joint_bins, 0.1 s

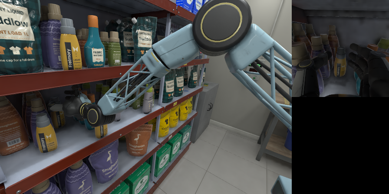R joints 2 46 11 92 11 -47 75, 1062 61 173, 100 -3 -4, -3 -100 0, 52, tips 0 -39 175, 30 37 178, 0 36 178, -30 36 178. Torso joints 543. Base. Camera 419 406 444, 44 -83 -35, -87 -49 6

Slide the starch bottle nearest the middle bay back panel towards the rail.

128 128 128 127 128 128 128 87 128 128 128 128 128 128 128 128 128 128 128 128 128 128 128 128
